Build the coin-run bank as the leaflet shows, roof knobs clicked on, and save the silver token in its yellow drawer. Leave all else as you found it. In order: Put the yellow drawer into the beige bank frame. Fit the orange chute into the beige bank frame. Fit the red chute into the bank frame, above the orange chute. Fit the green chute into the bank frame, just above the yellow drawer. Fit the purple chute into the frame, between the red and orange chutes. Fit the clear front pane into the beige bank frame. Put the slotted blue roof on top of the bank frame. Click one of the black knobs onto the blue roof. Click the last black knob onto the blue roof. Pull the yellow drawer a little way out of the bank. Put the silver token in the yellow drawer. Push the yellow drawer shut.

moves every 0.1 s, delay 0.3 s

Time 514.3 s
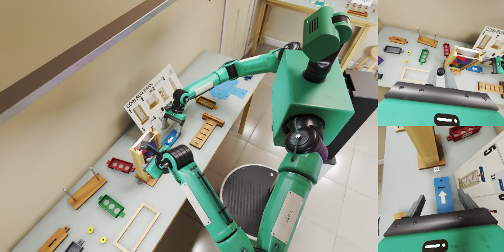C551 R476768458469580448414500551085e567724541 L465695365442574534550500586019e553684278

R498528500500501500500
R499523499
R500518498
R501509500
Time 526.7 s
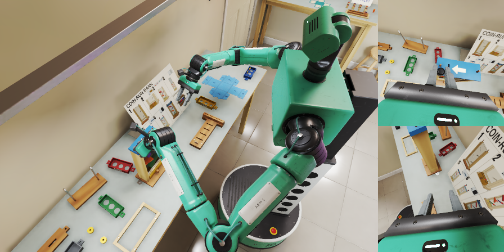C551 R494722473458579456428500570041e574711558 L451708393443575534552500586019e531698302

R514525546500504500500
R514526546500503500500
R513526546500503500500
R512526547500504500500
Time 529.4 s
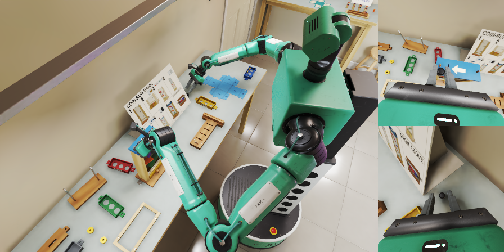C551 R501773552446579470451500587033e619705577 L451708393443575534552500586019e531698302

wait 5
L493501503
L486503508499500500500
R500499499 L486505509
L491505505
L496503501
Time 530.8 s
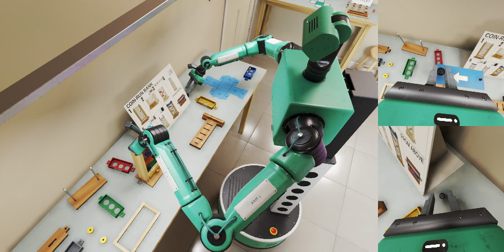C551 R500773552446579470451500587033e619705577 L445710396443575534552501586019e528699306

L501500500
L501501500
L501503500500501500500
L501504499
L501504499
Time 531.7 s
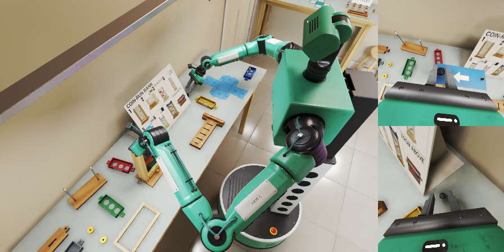C551 R501772552446579470451500587033e619705577 L445712396444575534553501585019e528699306

L501505499
L501507499
L501510499
L501512499
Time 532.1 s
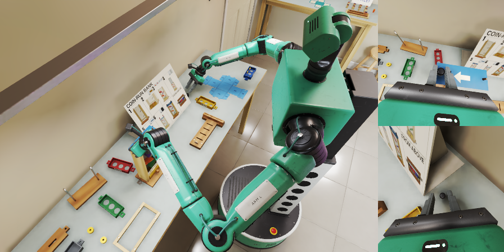C551 R501772552446579470451500587033e619705577 L445714396443575534553501585019e529700306

L501514499
L501517499
L501518500
L501519500
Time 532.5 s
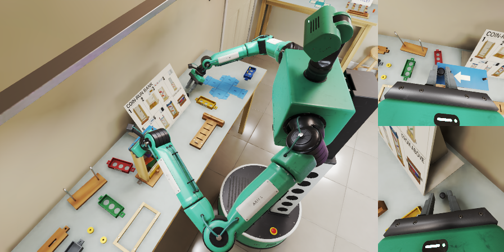C551 R501772552446579470451500587033e619705577 L445714396442574535552501585019e529700306

L499500499500500499500
hold
hold
hold
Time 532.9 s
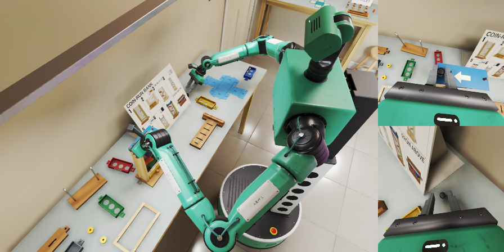C551 R501772552446579470451500587033e619705577 L445714396441573535552501585019e530701305

hold
L500499499
L500498499
L500497499
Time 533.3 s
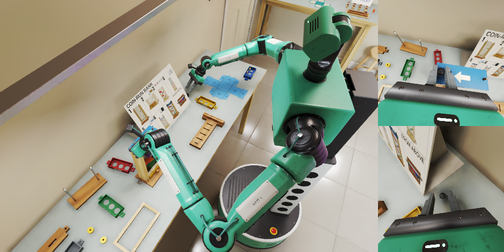C551 R501772552446579470451500587033e619705577 L445714396442574535552500585019e530701305

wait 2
R498509498
R495518497
R495521496
R496519497
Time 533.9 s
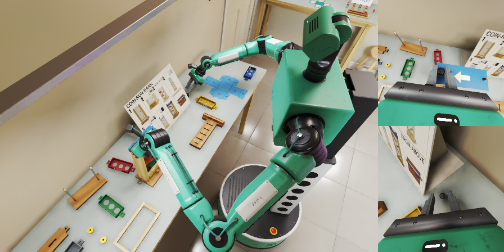C551 R501772552446579470451500587033e619705577 L445714396443574535553500585019e529700305

R497516497
R498513498
R500507499500500500500
hold
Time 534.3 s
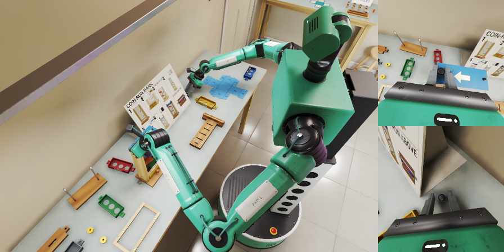C551 R498781551446579470451500587033e616710574 L445714396443574535553500585019e530700305

hold
R501498500500500500467
hold
hold
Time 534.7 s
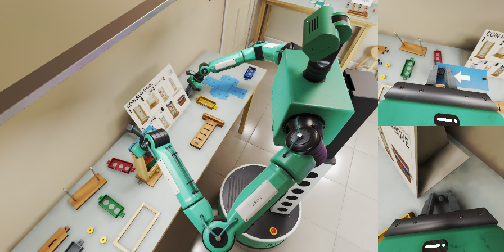C551 R498784550446579470451500587033e615712573 L445714396442574535553500585019e530700305

hold
hold
hold
L501499499500500500500
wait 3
R502485496 L501499499500500500514
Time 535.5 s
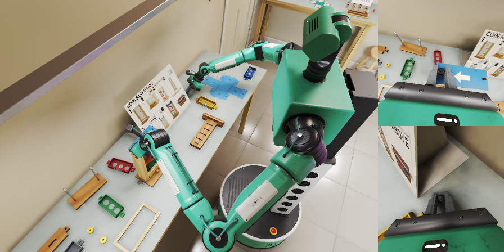C551 R498784551446579470451500587019e615712573 L445714396442574536552500585019e530700305

R504471490500501500500
R507463478500502501500
R511464465500502501500
R511465457500502500500
R508466454500502500500 L501497499
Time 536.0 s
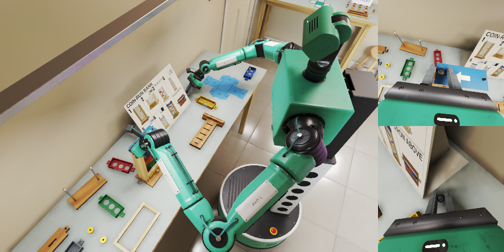C551 R499777548446579471452500588019e616709575 L445714396443574536552500585033e530700305

R505467453500503500500 L503487498499500501500
R504468453 L505474496
R502468452499502500500 L509464495
R501468452499502500500 L514465494
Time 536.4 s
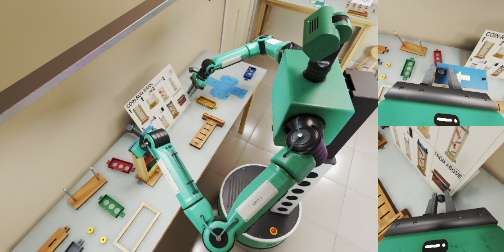C551 R502763530445579473455499589019e619705577 L445713396443574535552500585033e530700305

R499468452500502500500 L522491494
R499469451500502500500 L529521495
R497470451500502500500 L529540498
R496469451500502500500 L524545499500500500503
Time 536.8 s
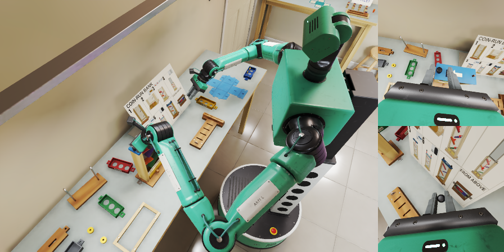C551 R503750510444579474458500591019e613710574 L449700394442573535552501585033e528695303

R494470452500502500500 L520548501
R494470451500502500500 L519550502
R493471451500502500500 L518550502500500499500
R492471451500502500500 L516549502
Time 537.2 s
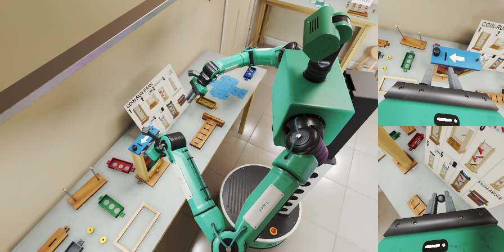C551 R501737490443579476461500592019e599718566 L460717393442573535552501585036e536700297

R491472451 L514549503e514522502
R489472452499502500500 L513550504499500500500e514523504
R488473453499502500500 L511551505e512522506
R487473453500502501500 L508549506e510521508
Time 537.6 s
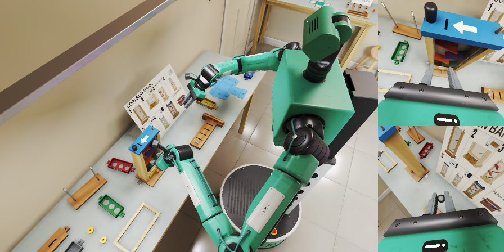C551 R497726469443579478464500593019e578723552 L467738394442574535552501585036e543707295

R485475453500502501500e455478461 L504549507e508522511
R482475453500503500500e455466466 L501545508e506521514
R478477455500503500500e458459469 L497533507
R474480456500503500500e464465464 L496521506
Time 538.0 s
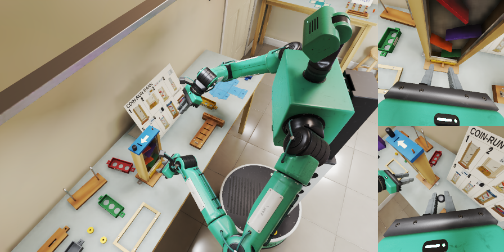C551 R491715449442579479466500594019e558721533 L471759396442574534552501585036e549716297

R468486462499503501500 L496510504
R464492470499504501500 L499505503
R468498484 L500502502
R477503496500502500500
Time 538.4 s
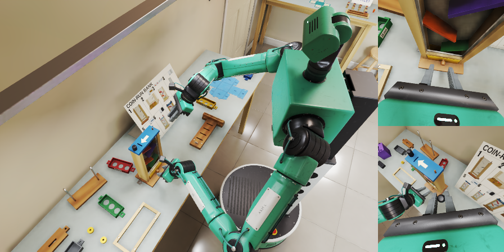C551 R480706430442579482471500596019e540706519 L469773399442574534552501585036e551723302

R487504503
R493502503
hold
R499500501500501501500
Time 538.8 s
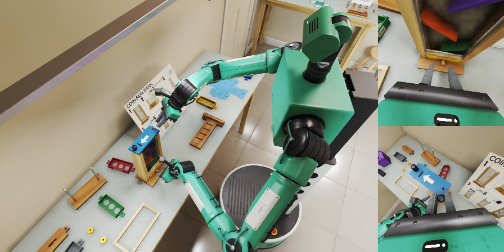C551 R468706424441579485475500597019e534702508 L469774399442574534552501585036e550724303

hold
hold
hold
hold
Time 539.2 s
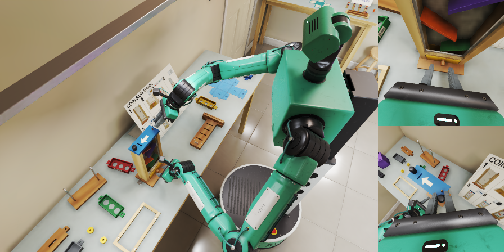C551 R466707424440579485476500597019e534702508 L469774399442574534552501585036e550724303

hold
R502499502 L501499502
hold
L501498502
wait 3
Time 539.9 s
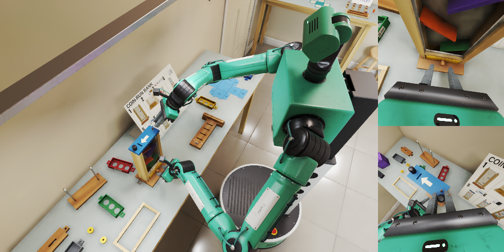C551 R466707424440579485476500597019e535702508 L469774399442574534552501585036e550724303

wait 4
R492501499500499499500
R484503497
R484505497
R490505498
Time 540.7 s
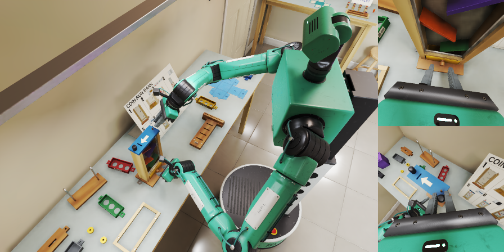C551 R466707424440579485476500597019e535702508 L469774400442574534552501585036e550724303

R496503500499500500500
hold
hold
hold
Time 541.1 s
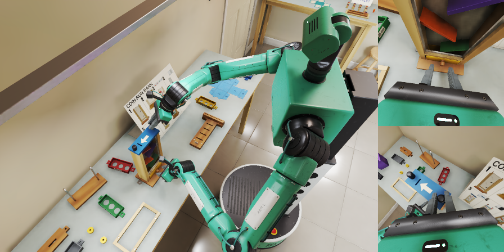C551 R460709423441579485475500597019e534701505 L469774399442574534552501585036e550724303

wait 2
R502500500501500500500
R502502500
R501503500
R501504501
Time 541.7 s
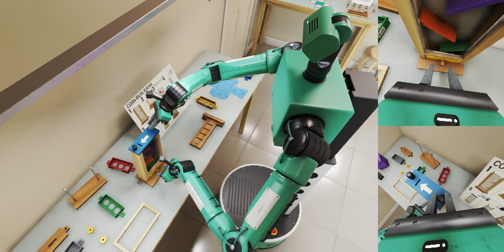C551 R459709423441579484475501597019e534701505 L469774400442574534552501585036e550724303

R501504501
R502504501
R502504501
R501504501
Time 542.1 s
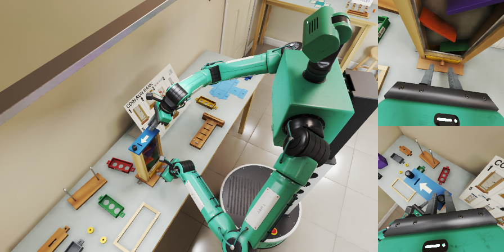C551 R459711423441580485475500597019e534702505 L469774399442574534552501585036e550724303

R501505501
R502505501
R501508501
R501510501
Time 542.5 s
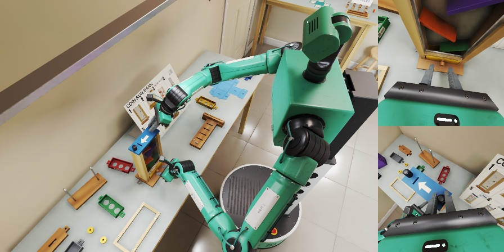C551 R460713423441579485475500597019e534703505 L469774400442574534552501585036e550724303

R501512501
R501515501
R501517501
R501518501
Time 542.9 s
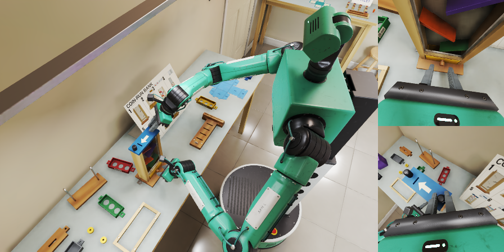C551 R460713423440578484475500597019e535703506 L469774400442574534552501585036e550724303

R500499501500500500500
hold
hold
hold
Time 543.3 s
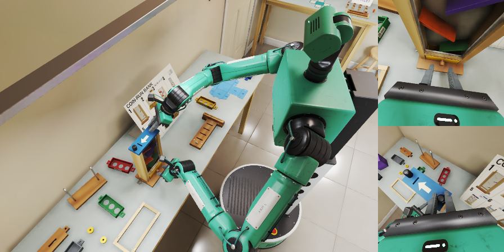C551 R460713423439578484475500597019e535704506 L469774400442574534552501585036e550724303

hold
hold
R500497501
hold
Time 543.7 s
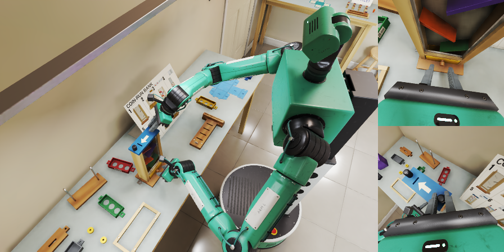C551 R459713423440578484475501597019e535703506 L469774400442574534552501585036e550724303

hold
L497506505
L492513509500500499500
L491515510
L492513507
L495512505
L497510503
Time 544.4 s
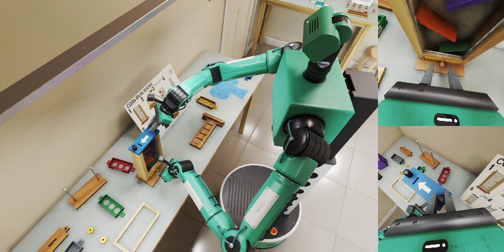C551 R459713423440578484475501597019e535703506 L467777401443575534552501585036e549725305

L499505502
hold
L501499501
L501499501500500500474
